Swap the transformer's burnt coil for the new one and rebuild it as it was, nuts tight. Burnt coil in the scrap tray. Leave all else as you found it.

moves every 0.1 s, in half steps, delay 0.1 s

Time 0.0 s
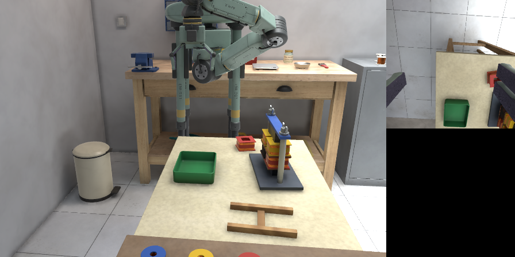C520 R497549532500600500600500495120e574520567

hold
E490510
E467535
E440564
E422582
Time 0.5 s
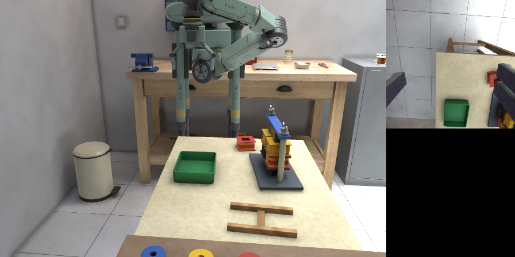C520 R497549532500600500600500494120e574520567

E425580
E447556
hold
hold
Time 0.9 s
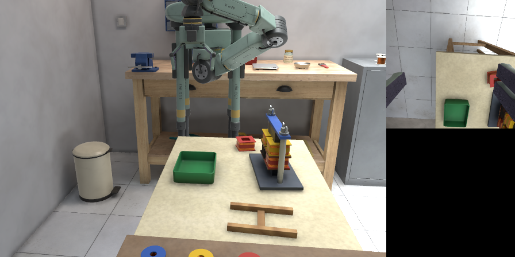C520 R497549532500600500600500494120e574520567

hold
hold
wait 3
B500499501
B501497502
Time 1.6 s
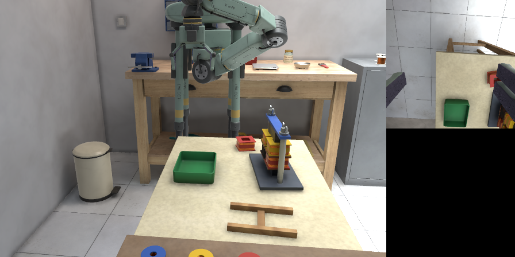C520 R497549532500600500600500495120e574520567

B502495504
B503493506
B504490508
B504488510
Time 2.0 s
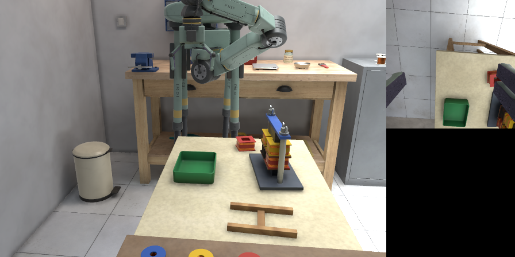C520 R496549531500600500600500496120e572520567

B505486511
B506484513
B507482515
B508480516
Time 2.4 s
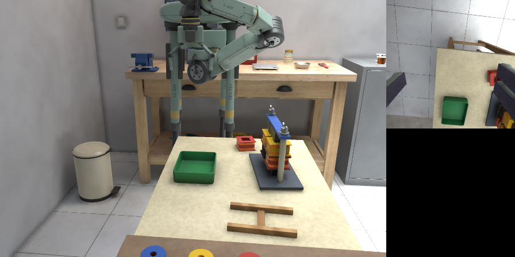C520 R495549528500600500600500500120e570520567

B508478518
B509475520
B510474521
B511472523
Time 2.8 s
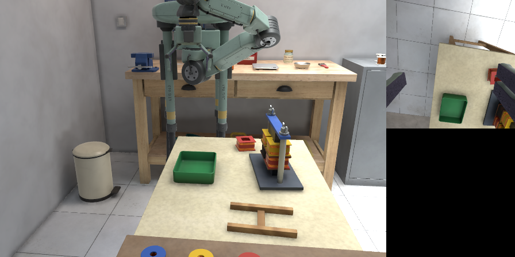C520 R493549523500600500600500506120e565520567

B511470524
B512468525
B513467527
B514465529
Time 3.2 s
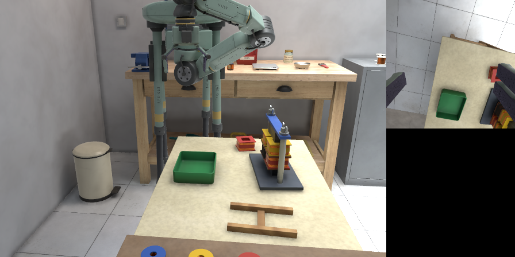C520 R490549517500600500599500514120e560520566

B514465529
B514463530
B515462531
B516461532
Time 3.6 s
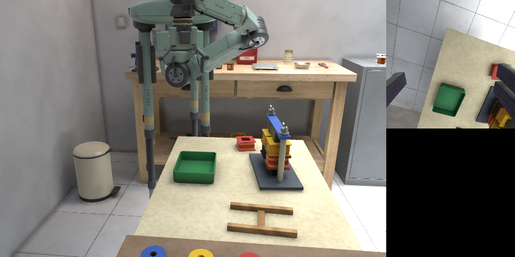C520 R489549510500600500597500523120e553520565

B516459533
B516458534
B516458534
B517457535
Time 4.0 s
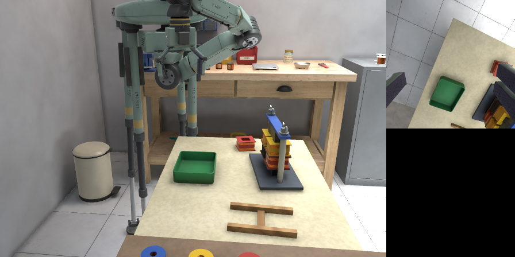C520 R487549501500600500595500532120e546520563

B518457536
B518455537
B518454537
B518455536
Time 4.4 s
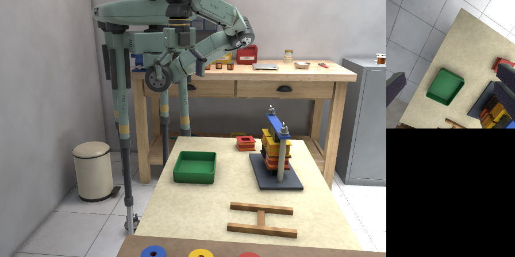C520 R487549492500600500590500543120e538520560

B518455537
B518455538
B518455537
B518454537
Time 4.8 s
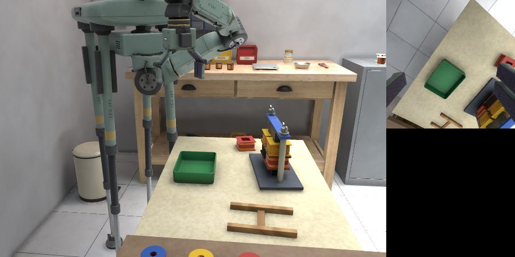C520 R488549483500600500585500553120e531520556

B518454537
B519454538
B518455537
B518455537
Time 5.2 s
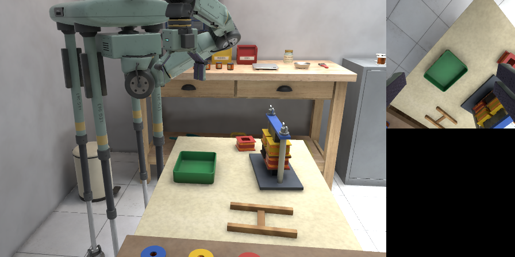C520 R489549474500600500579500562120e524520551

B517455536
B517457535
B517457535
B517458535
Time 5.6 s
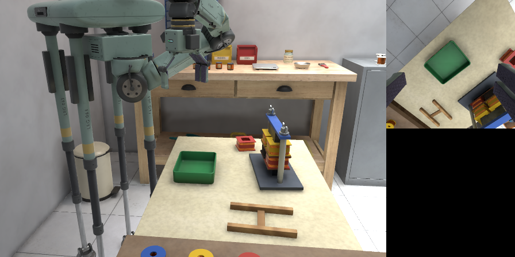C520 R492549465500600500572500570120e518520545

B516459534
B515461532
B515461531
B515463530
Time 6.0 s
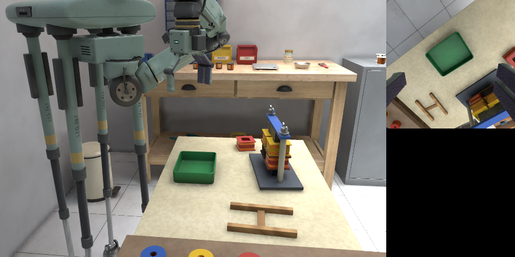C520 R495549457500600500564500577120e513520540

B514465528
B513465528
B513467527
B512469526
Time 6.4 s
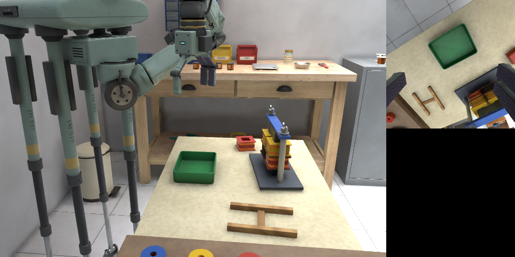C520 R498549451500600500558500582120e509520535

B512470525
B511472523
B510474520
B509476519
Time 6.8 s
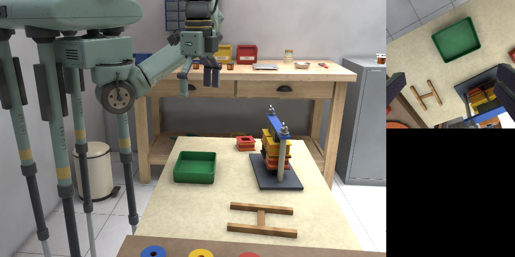C520 R501549446500600500552500586120e507520531

B508478518
B507480517
B506482515
B506484513
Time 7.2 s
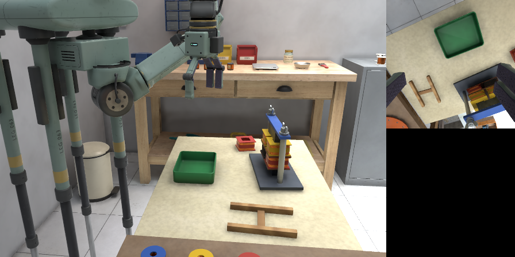C520 R504549443500600500547500588120e505520527

B505486511
B505489509
B504491507
B503493506
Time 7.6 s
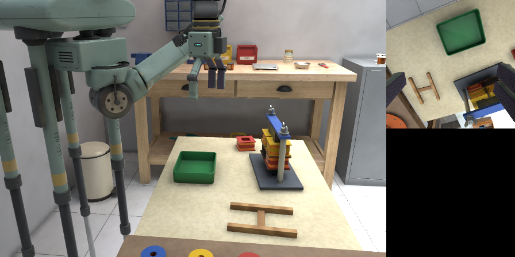C520 R506549441500600500545500589120e504520525

B501495504
B501497503
hold
hold
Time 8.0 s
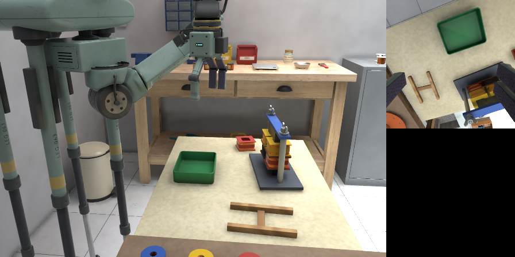C520 R506549440500600500544500590120e504520525

hold
hold
R504500499500496500460
R510500499500490500460
R517500498500480500460
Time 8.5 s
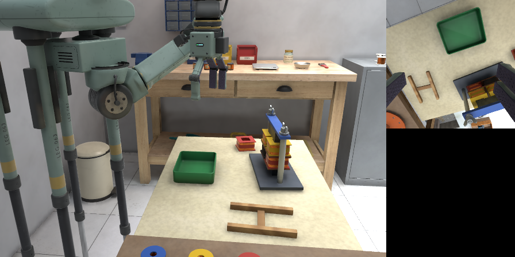C520 R507549440500600500542500591118e503520525

R523498496500470500460
R527498495500466500460
R530498495500464500460
R530498495500462500460e506502492
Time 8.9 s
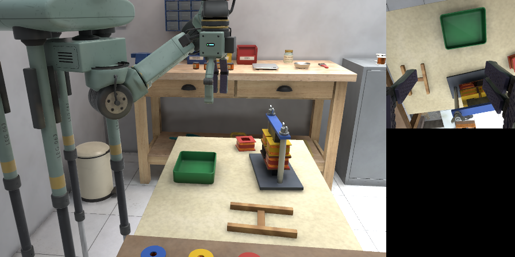C520 R512549439500600500521500598086e502517524

R530498495500462500460e512510490
R530500495500464500460
R532500494500462497500
R530498495500462497500e499492493
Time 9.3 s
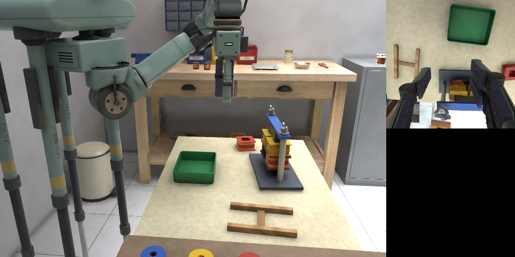C520 R519549438499600500492500600050e503517522

R530498495500464500500e514512488
R531500497500462500500e512512487
R530500495500464500500e502498490
R530498495499464498500
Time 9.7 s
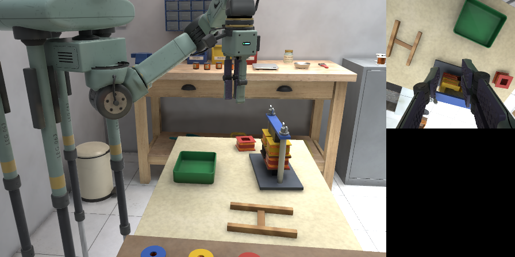C520 R525549437500600500465500593033e505518519

R530498495499464498500
R530498495500464500500e511508485
R530498495500462500500e517514483
R530500495500462500500
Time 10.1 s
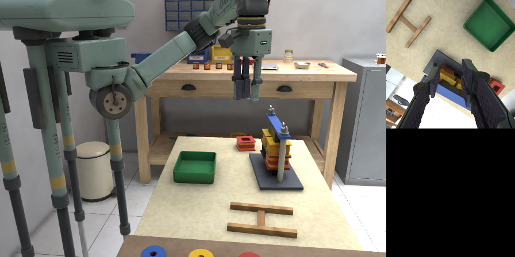C520 R532548436499600500440500580033e506518517

R529500496502464499500
R530498495502464499500
R532498494499462498500
R530498495499462498500e504498486
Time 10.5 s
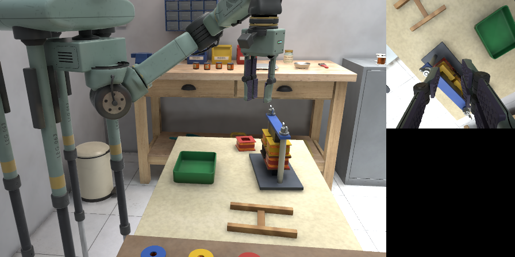C520 R538548435499600500420499561033e506516514

R530498495500462500500e514514483
R530500495500464500500e514514483
R530500495500464500500
R530500495500464497500
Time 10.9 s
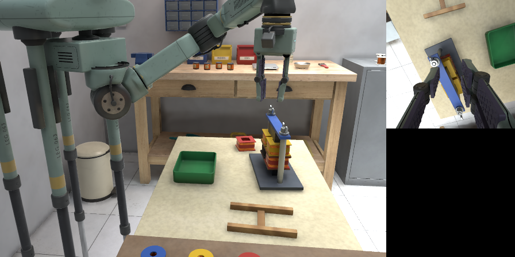C520 R545548434499600500407499536033e508518510

R530500495500464497500
R529508496500466500500
R524516497500470500500
R516520497500480500500
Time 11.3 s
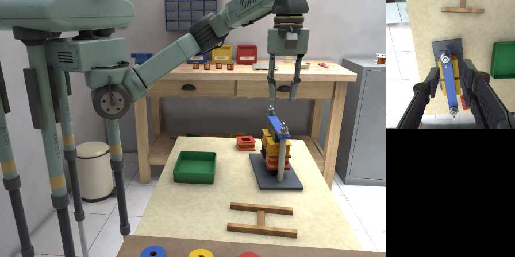C520 R551549433499600500400499510033e509518507

R507522496499490498500
R502514499
hold
R500500500500500500500
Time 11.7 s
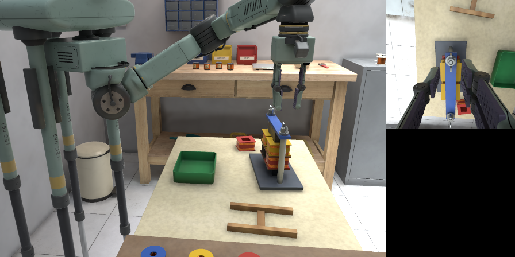C520 R553552433500600500400500503033e509519507

hold
R500502500
R500514500
R500530500
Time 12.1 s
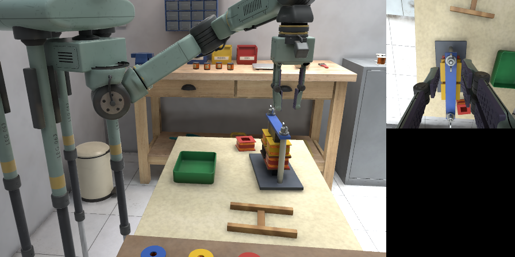C520 R553553433500600500400500503033e510519508

R501550502
R500562503
R498550501
R498532501500502500476
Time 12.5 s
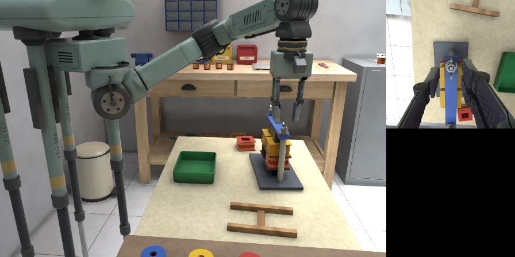C520 R553564433500600500400500502033e511524511

R500514500
R500506500500498500500
R500502500500492500500
R500500500500482500500
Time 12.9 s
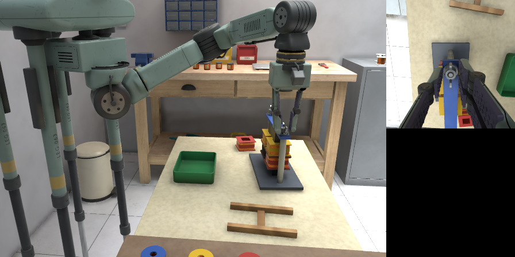C520 R553567433500600500400500502016e511524511

R500500500500454500500e499496498
R500500500500428500500e503506500
R500500500500418500500
R500500500500422500500e500500500
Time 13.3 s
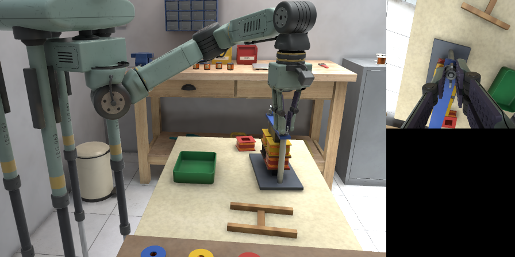C520 R553567433500600500407500464015e511524511

R500500500500438500500e506510500
R500500500500458500533
R500498500500478500500
R500494500
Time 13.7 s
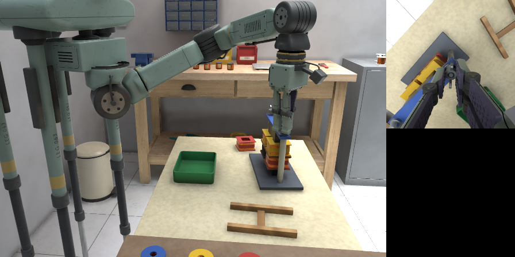C520 R553567433500600500429500430018e512525511

hold
hold
hold
hold
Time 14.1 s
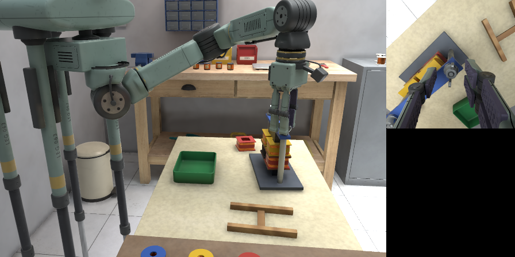C520 R553566433500600500430500429048e512524511

R470500502500502500500
R443500502500504500500
R444498490500504500500
R459500472
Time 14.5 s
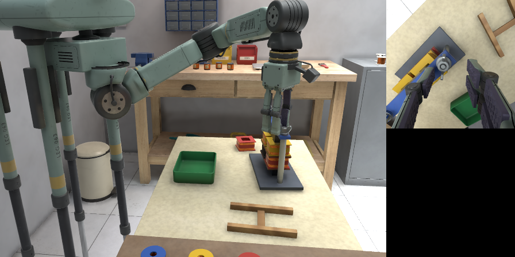C520 R545566433500600500428500430048e510523514

R482500455500504503500
R504498449
R528500459500504500500
R546500476499506498500
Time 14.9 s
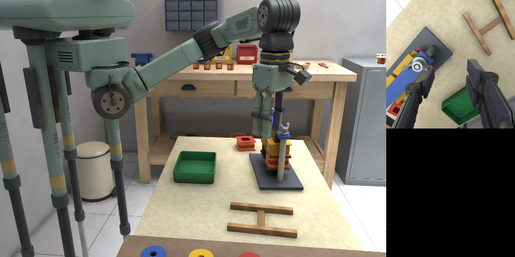C520 R543566424499600500427500432048e512523506

R549500502
R539500527500504500500
R519500547
R498500552500504500500
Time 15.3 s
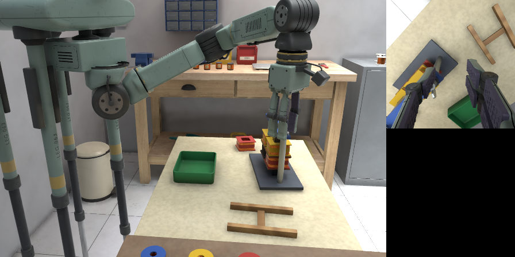C520 R552566426499600500424500434047e513525506

R471500549502504499500
R452498531502504499500
R449498502500504500500
R458500476
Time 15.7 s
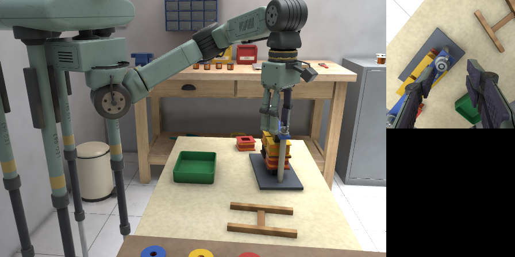C520 R546566434501600500423501437048e510523515

R477500459501504502500
R501500449501504502500
R526500456500504500500
R542500472498504501500
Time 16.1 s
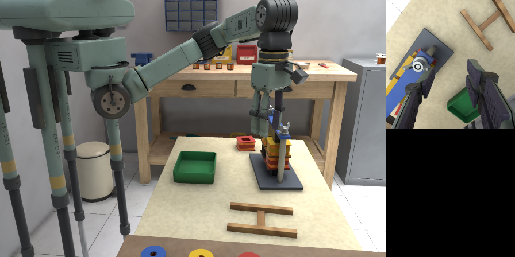C520 R543566425500600501421500439048e512523507

R547500499498504501500
R542500524499504498500
R525500544500504497500
R501500552502504499500
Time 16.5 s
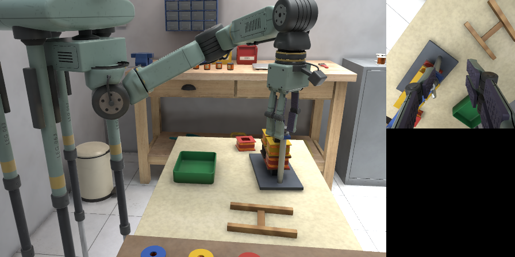C520 R552565426500600500419500441047e513525506

R474500549500504500500
R456498535500504500500
R451498508
R456500480501504502500
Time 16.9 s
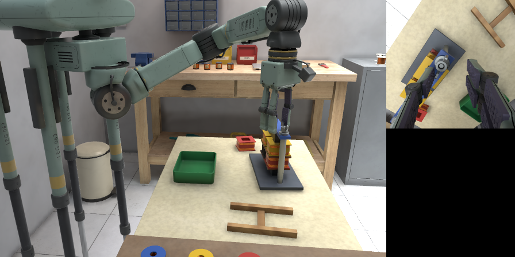C520 R546565435500600500417500444048e510524516

R472500458501504502500
R495500449500504500500
R522500455500504500500
R541500467498504501500
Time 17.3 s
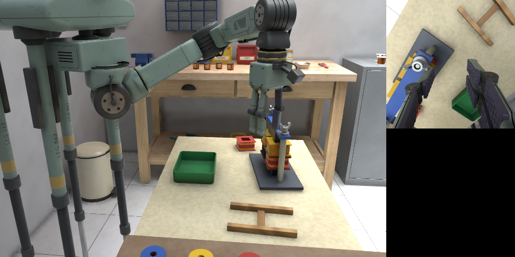C520 R542565426500600501416501446048e512523508

R547500493498504501500
R544500520500504500500
R525500542499504498500
R506500553499504498500
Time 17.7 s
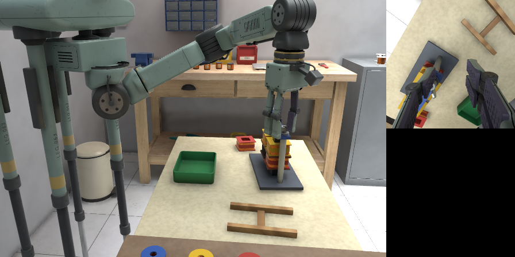C520 R551565426499600500414499448047e513525507

R479500552502504499500
R457498540502504499500
R451498511500504500500
R456500485501504502500
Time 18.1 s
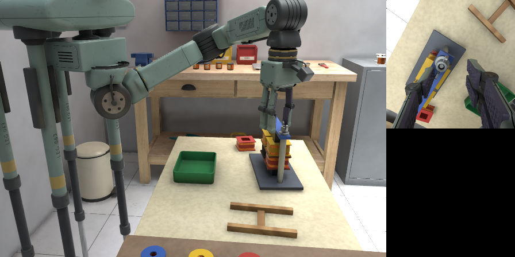C520 R546565435501600500413501451048e510524516

R471500464
R491498450501504502500
R516500452
R538500464498504501500
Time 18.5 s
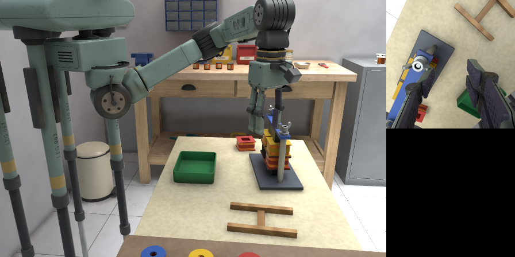C520 R541565427500600501411500453048e512524508

R547500491498504501500
R546500516499504498500
R530500538499504498500
R514500549499504498500
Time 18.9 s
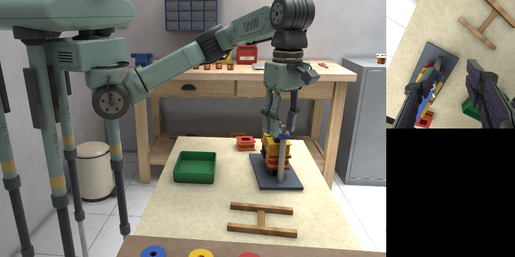C520 R550565426499600500410500456047e513525507

R502500538
hold
hold
hold
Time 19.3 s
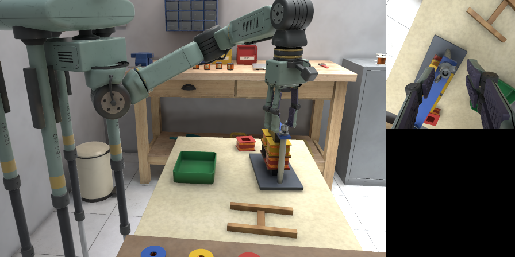C520 R551565432500600500410500457048e512526511

R500500500
R501500502500502500492
R508504503501516502500
R512506505501534502488
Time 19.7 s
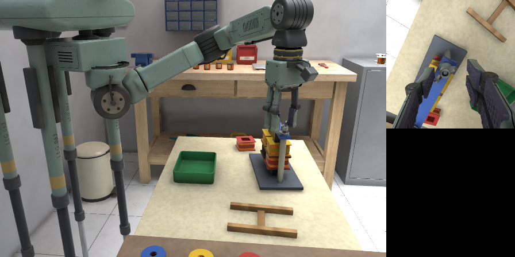C520 R551565433500600500409500459044e513526511

R508504503500564500500
R503502500500590500474
R500500500500602500500
R500500500500598500500
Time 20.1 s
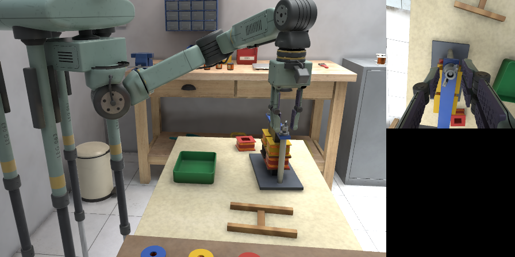C520 R553566433500600500401499511028e515531510

R501500502500560500500
R498498501500522500500
R498496501
R498494501500492500500
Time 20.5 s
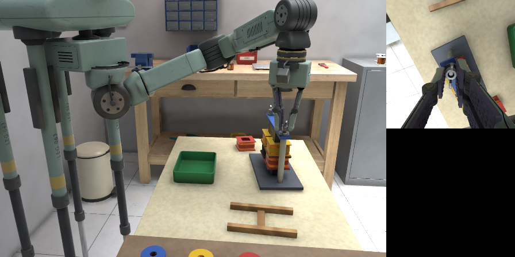C520 R553566433500600500411500546015e515532510

R498494501500454500500
R498494501500414500500
R498494501500396500500
R498494501500388500500
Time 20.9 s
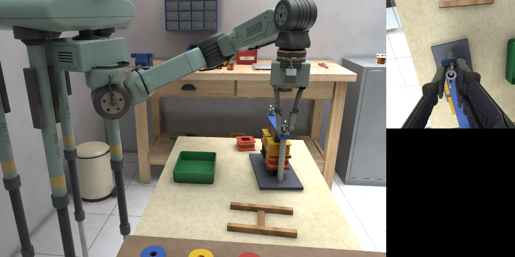C520 R553566433500600500400500506015e514529511

R498494501500392500500
R500498500502400499500
R500500500500434500500
R500500500500474500500
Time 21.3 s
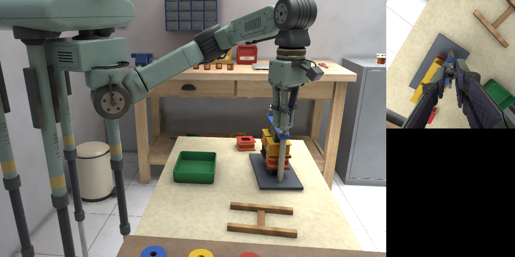C520 R553565433500600501423500436015e511524511

hold
hold
R500488497
R502476496500502500500
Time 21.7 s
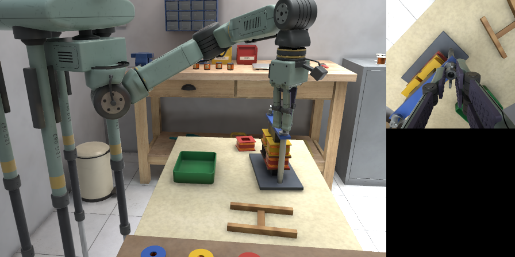C520 R553565433500600501427500432015e511523510

R506474489500506500500
R511480480500508500500
R520502465500514500500
R525524452500518500500
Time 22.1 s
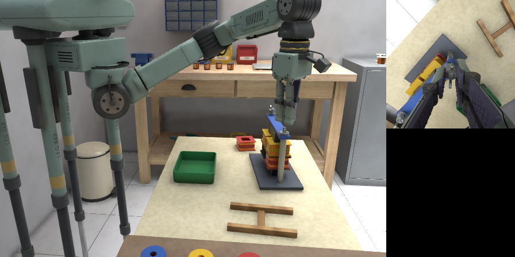C520 R555560430500600500423500436015e513523504

R530540443500522500500
R530550440499524498500
R526566448499520498500
R523580459499516498500
